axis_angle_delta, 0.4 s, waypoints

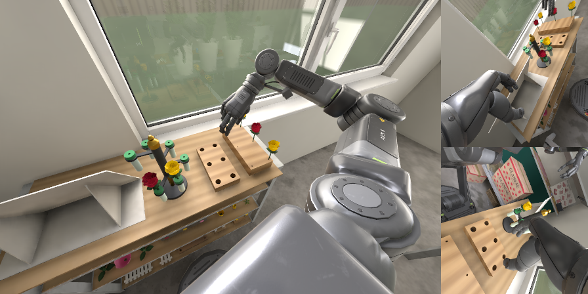R 382 -330 247, 26 8 -96, -25 97 2, 62, tips 15 8 124, 24 85 125, 7 86 125, -10 40 66, -21 39 60. L 312 297 403, 0 0 -100, -71 71 0, 46, tips 15 -16 124, 24 -77 125, 6 -78 125, -10 -40 66, -21 -39 59. Base. Head -35 47. Camera 56 -47 592, 56 -40 -73, -58 -82 0

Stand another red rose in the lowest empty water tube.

right position: 1.6 -15.9 -2.9; rotation: -0.20 0.15 -0.97 4.1; gripper: 6.2; thumb: 0.0 0.0 0.0; index: 0.0 0.0 0.0; middle: 0.0 -0.1 -0.1; ring: 0.0 0.0 -0.1; little: 0.0 0.0 0.0
left position: 0.0 -0.1 0.0; gripper: 4.7; thumb: 0.0 0.0 0.0; index: 0.0 0.0 0.0; middle: 0.0 0.0 0.0; ring: 0.0 0.0 0.0; little: 0.0 0.0 0.0
base: 0.0 0.0 0.0
